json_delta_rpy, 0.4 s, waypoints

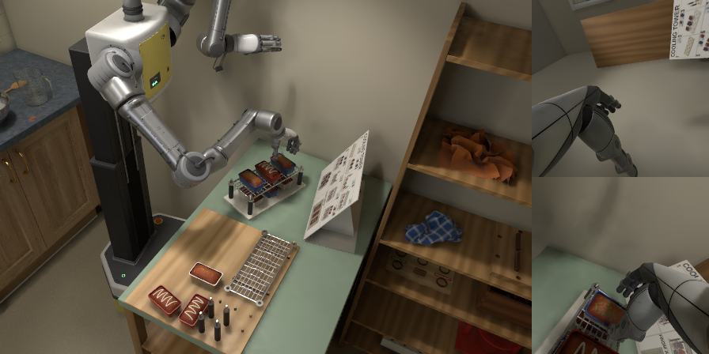R 604 63 173, 0 0 -100, 53 85 1, 61, tips 12 12 134, 25 89 135, 6 89 135, -11 90 131. L 456 232 515, 31 88 -37, -92 18 -36, 104, tips 9 10 133, 25 -112 135, 6 -113 135, -11 -113 131. Camera 836 -1297 1245, -16 74 -66, 96 27 7

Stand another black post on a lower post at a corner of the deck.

{"right": {"position": {"x": -0.4, "y": -73.3, "z": 8.9}, "rotation": {"roll": -0.2, "pitch": 0.3, "yaw": -12.8}, "grip": 0.33, "thumb": {"thumb_x": 2.4, "thumb_y": 12.9, "thumb_z": 0.0}, "index": {"index_x": 0.0, "index_y": -13.0, "index_z": 0.0}, "middle": {"middle_x": 0.0, "middle_y": -11.5, "middle_z": 0.0}, "ring": {"ring_x": 0.0, "ring_y": -14.0, "ring_z": 0.0}}, "left": {"position": {"x": -0.1, "y": 0.1, "z": 0.0}, "rotation": {"roll": -0.4, "pitch": 0.1, "yaw": -0.1}}}
